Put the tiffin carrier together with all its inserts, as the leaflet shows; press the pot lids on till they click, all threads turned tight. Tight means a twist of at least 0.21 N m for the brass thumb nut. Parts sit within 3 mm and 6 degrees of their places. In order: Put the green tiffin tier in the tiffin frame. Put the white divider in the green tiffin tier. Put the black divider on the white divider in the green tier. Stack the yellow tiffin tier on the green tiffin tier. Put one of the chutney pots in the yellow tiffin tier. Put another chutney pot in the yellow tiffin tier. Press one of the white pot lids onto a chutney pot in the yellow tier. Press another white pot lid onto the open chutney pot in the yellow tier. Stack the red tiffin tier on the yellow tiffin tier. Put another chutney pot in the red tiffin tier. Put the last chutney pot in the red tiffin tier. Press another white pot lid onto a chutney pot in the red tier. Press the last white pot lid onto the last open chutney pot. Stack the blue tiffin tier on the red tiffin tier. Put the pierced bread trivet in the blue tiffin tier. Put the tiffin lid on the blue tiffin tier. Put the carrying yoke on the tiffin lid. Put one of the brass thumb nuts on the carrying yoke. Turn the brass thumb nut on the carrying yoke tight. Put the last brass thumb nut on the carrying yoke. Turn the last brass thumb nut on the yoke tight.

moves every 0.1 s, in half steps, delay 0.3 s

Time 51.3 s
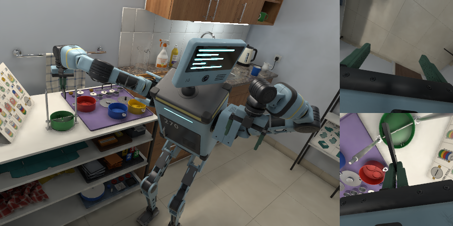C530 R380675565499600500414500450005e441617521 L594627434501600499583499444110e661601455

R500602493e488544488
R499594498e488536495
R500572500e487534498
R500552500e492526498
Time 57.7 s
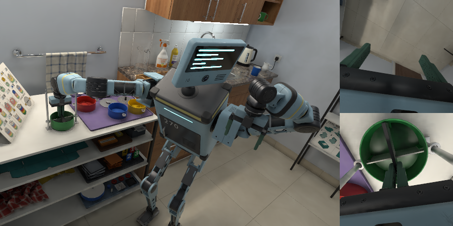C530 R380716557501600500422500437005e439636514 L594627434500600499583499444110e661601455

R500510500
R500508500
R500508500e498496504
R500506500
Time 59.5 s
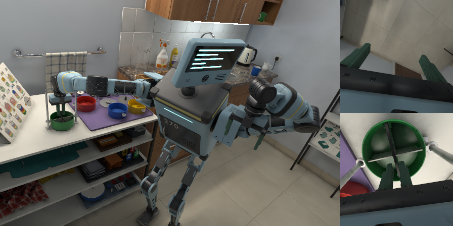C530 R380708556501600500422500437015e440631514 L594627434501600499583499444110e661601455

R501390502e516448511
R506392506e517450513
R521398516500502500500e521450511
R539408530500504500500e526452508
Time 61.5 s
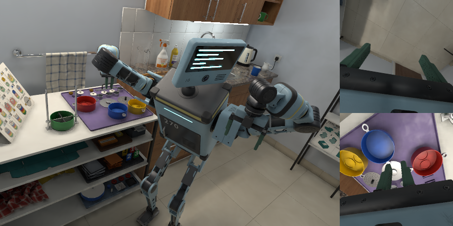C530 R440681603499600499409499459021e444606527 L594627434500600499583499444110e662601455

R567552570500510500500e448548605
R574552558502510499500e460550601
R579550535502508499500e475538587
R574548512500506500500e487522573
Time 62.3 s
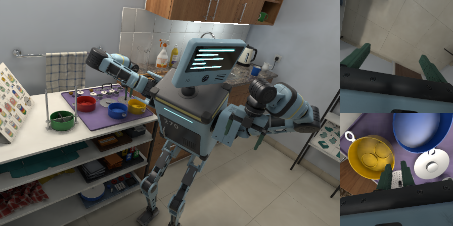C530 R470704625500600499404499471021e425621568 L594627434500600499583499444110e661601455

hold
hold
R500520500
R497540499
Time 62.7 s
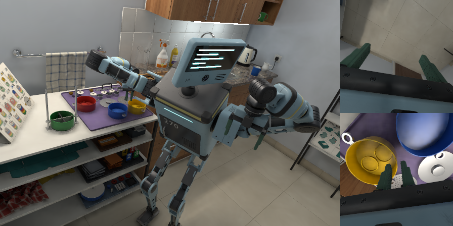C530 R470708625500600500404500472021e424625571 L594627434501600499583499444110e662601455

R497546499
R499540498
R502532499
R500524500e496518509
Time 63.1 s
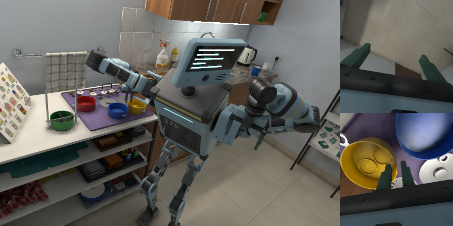C530 R470714625500600500404500472021e424625573 L594627434500600499583499444110e662601455

R500514500
hold
hold
R500498500500500500479
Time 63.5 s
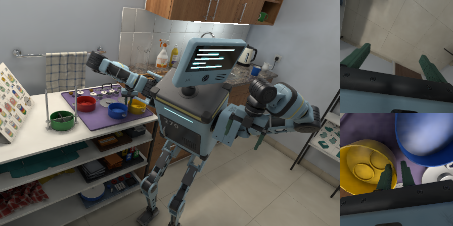C530 R470720625500600500404500472021e424628576 L594627434500600499583499444110e662601455

hold
hold
hold
hold
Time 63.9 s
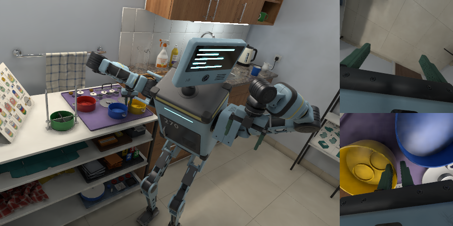C530 R470720625500600500404500472011e423629576 L594627434500600499583499444110e662601455

hold
R498472501500498500500
R491442501500496500500
R473420502500492500500
R455414499500486500500
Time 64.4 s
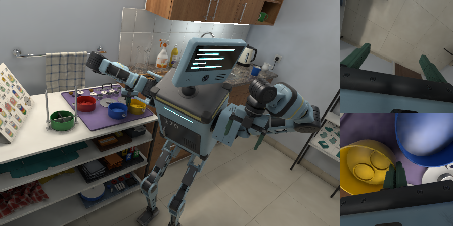C530 R470718625500600500404500471003e423628575 L594627434501600499583499444110e662601455

R438418486500476500500
R431430469500470500500
R434440451500470500500
R441442435500468500500
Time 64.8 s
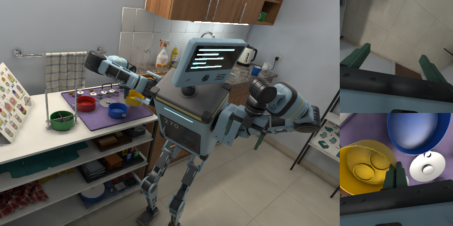C530 R461701624499600500408500461003e425623560 L594627434501600499583499444110e662601455

R449442426500468500500
R456442422500468500500
R462442420499466498500
R467440420499466498500
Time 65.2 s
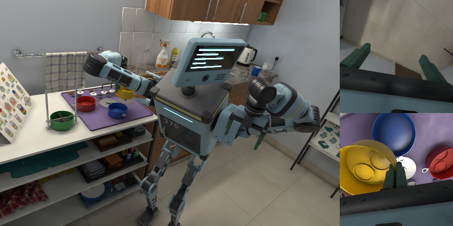C530 R447688611500600500420500440003e431619537 L594627434501600499583499444110e662601455

R463438422500466500500
R457438423500464500500
R449438430500464500500
R443440436498464501500e550482463
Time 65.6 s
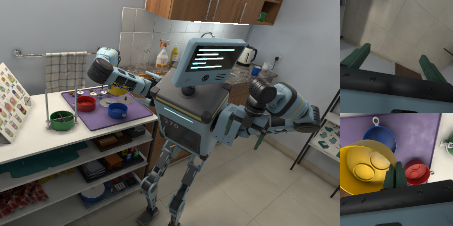C530 R439674594500600500438500421003e444617517 L594627434501600499583499444110e662601455

R441444435498464501500e543482475
R437450433500464500500e534488480
R434456428500464500500e528492484
R432464424500464500500e521496488
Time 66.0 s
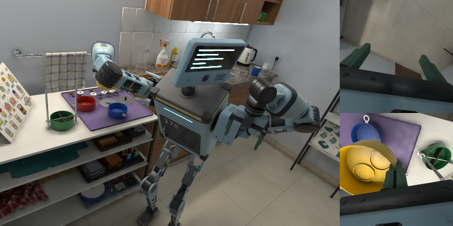C530 R428663581500600500459500409003e453615509 L594627434501600499583499444110e662601455

R430474425500464500500e514498492
R429484423498464501500
R428492422498464501500
R426496423501464502500
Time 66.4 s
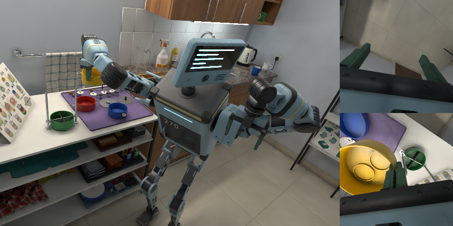C530 R414654565501600500485500401003e459613505 L594627434501600499583499444110e662601455

R425500421501464502500
R430506425498468501500e482508508
R448534447498476501500e486512504
R468558470498486501500e490530492
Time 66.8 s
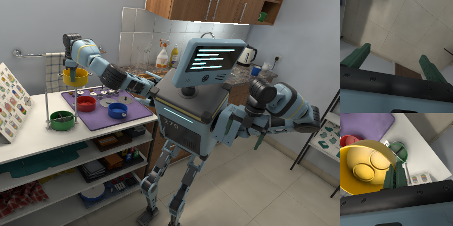C530 R398652548501600500513500401003e459614505 L594627434500600499583499444110e662601455

R486562488e495534487
R495548499e499520491
R500526500e503510494
hold
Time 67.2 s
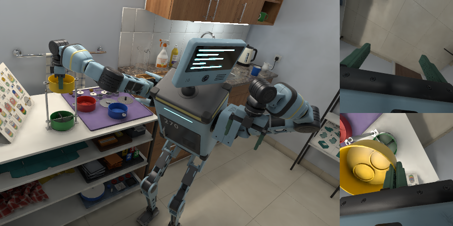C530 R388661538501600499528499404003e456618505 L594627434500600499583499444110e662601455

hold
hold
R499508503503498501500
R499518503
R500522500
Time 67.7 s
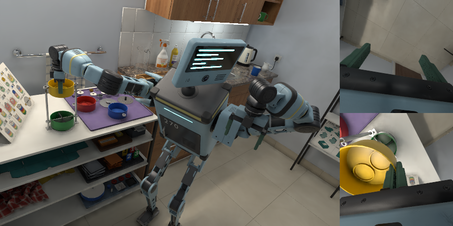C530 R388665537500600499528499404003e455621504 L594627434500600499583499444110e662601455

R500522500
R500522500
R500520500
R500510500
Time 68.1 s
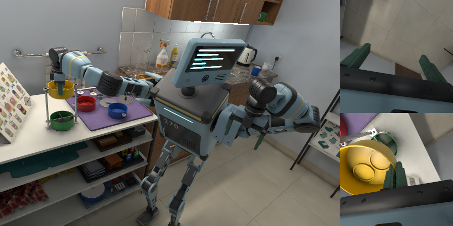C530 R388669538500600500529500404003e455623503 L594627434501600499583499444110e661601455

hold
hold
R500524500
R500552500
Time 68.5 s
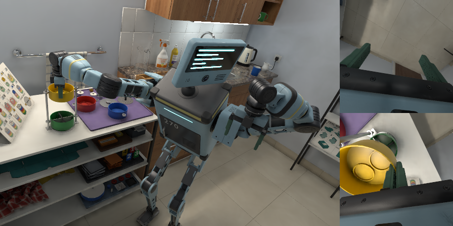C530 R388673538500600500529500404003e455625502 L594627434501600499583499444110e661601455

R500578500
R500590500e497538490
R501592502
R501584502
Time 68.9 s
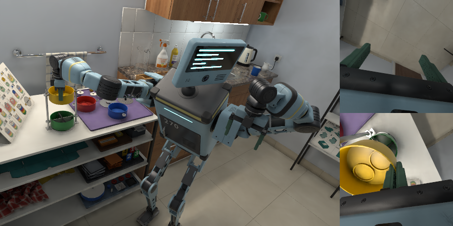C530 R388680538500600500529500404003e455631500 L594627434500600499583499444110e661601455

R500568500
R500550500
R500532500
R500520500
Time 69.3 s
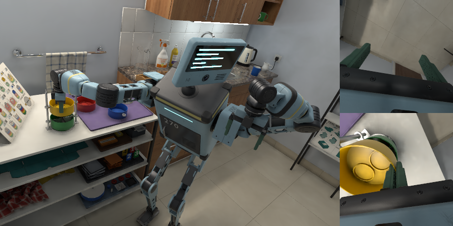C530 R388698538500600500529500404003e454638499 L594627434501600499583499444110e662601455

R500510500
hold
hold
R500500500500500500512
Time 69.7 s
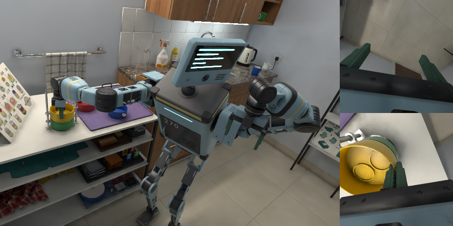C530 R388706538500600500529500404003e453643499 L594627434500600499583499444110e662601455

hold
hold
hold
hold
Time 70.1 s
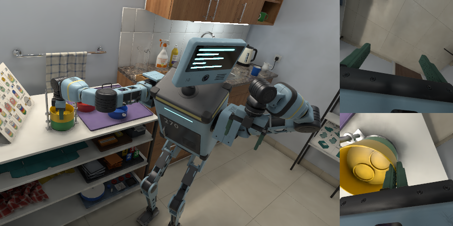C530 R388707538500600500529500404011e453643499 L594627434500600499583499444110e662601455

hold
R500470500
R500436500
R502410499e506450503
R502398499e507444508
R500392500e507440512
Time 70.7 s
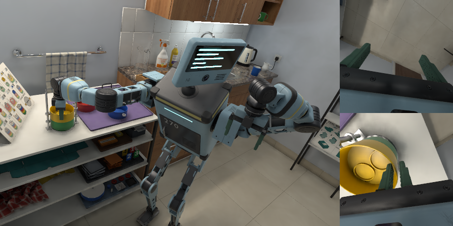C530 R388704538500600500529500404015e453642499 L594627434501600499583499444110e662601455

R499390503
R501392509500502500500
R505396520500506500516
R511416547500514500500
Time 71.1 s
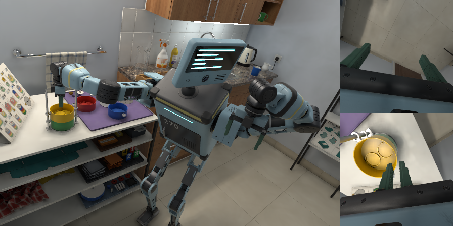C530 R388680538500600500529500404015e455627501 L594627434500600499583499444110e661602455

R516438574500520500526e486458531
R519468595499524498500e478470534
R522490603499528498500e474480534
R523512605500530500500e468494533
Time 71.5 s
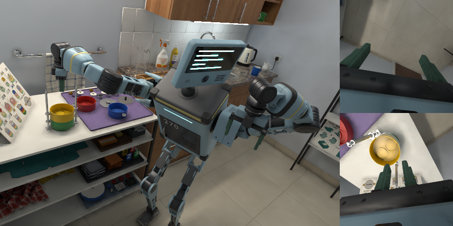C530 R389661543500600500524500403031e455620505 L594627434500600499583499444110e661602455

R523522605500530500500e467500534
R522534601500528500500e461508537
R523542598500528500513e461510540
R521550594502528499500e460512542
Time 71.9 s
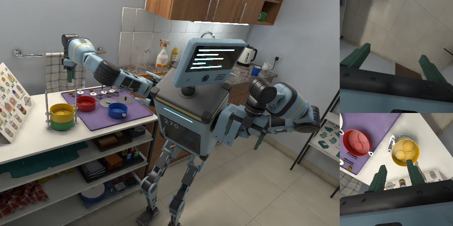C530 R394657564500600499504499400045e449615513 L594627434500600499583499444110e662601455

R521554594502530499500
R520554593500528500500
R519554591500528500500
R519556591502528499500
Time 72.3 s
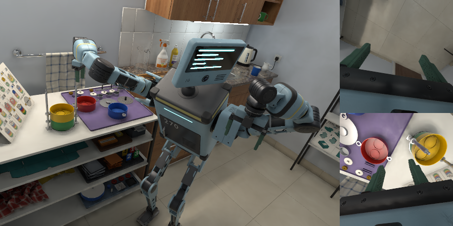C530 R399666586500600499482499402058e441617522 L594627434500600499583499444110e662601455

R522556592503528501500
R522556592501528502500
R520554593500528500500e470518578
R520554593500530500500
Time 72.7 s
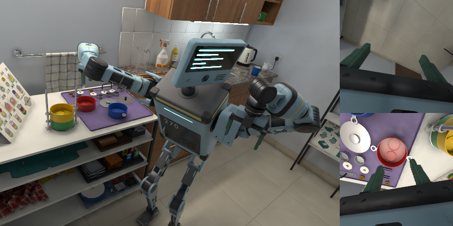C530 R404678606500600499461499408058e431621535 L594627434500600499583499444110e662601455

R519554591500528500500
R520556593501528502500
R521556590501528502500
R519554584500526500500
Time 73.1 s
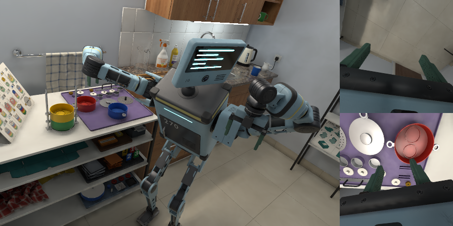C530 R409691626500600499442499419058e424626552 L594627434500600499583499444110e661601455

R517552571502522499500
R508550542503512501500
R503544512501504502500
R499526498
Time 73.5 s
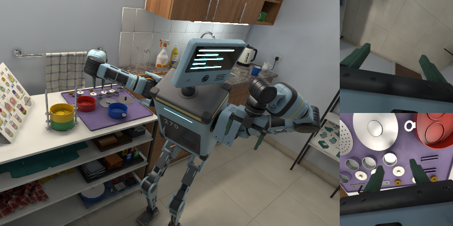C530 R414703646500600499426499433058e422634571 L594627434500600499583499444110e661601455

hold
hold
hold
R500522500e501498502
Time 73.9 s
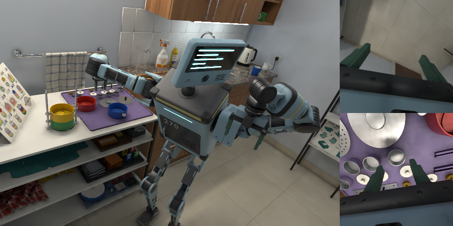C530 R415712651500600499422499437058e422637577 L594627434500600499583499444110e661601455

R500546500e501504513
R500554500
R500548500
R499538498
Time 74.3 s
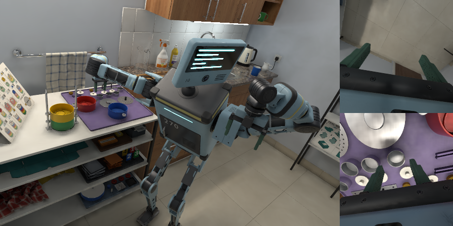C530 R415715651499600500422499437058e422637578 L594627434500600499583499444110e661601455

R502528499502500499500
R500514500
R500504500
hold
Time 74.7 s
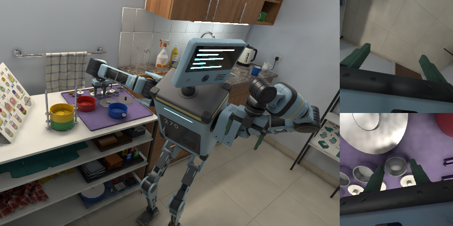C530 R415725651500600500422499437058e422640581 L594627434500600499583499444110e662601455

R500500500500500500460
R500500500500500500460
R500500500500500500460
R500500500500500500460
R500500500500500500490
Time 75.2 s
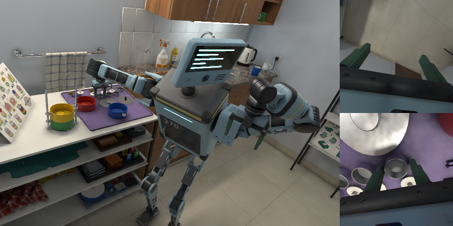C530 R415726651500600500422500437058e422640581 L594627434500600499583499444110e662601455

R500500500500500500490
R500500500500500500490
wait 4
R498472497
R497444490
R490428471
R482426450
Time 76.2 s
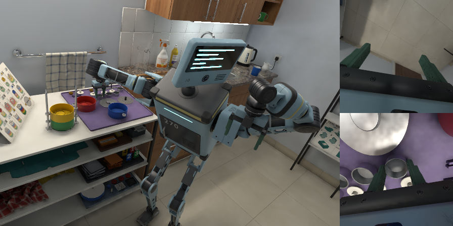C530 R415724651500600500422500437047e422640580 L594627434501600499583499444110e662601455

R473436430e503468426
R469450416e507468421
R466456411
R466458411
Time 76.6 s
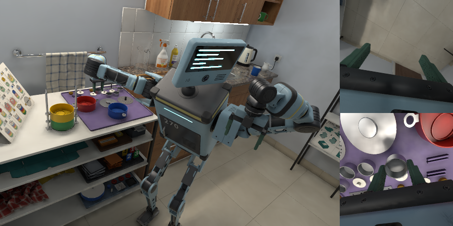C530 R412710643500600501422500437047e421636571 L594627434501600499583499444110e662601455

R467460413
R466458411
R467458413e525482432
R467460413e528480437
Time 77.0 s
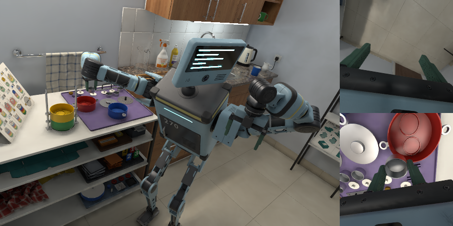C530 R404700624500600500422500437047e423630553 L594627434501600499583499444110e661601455

R466460411
R467460413
R466458411
R467458413
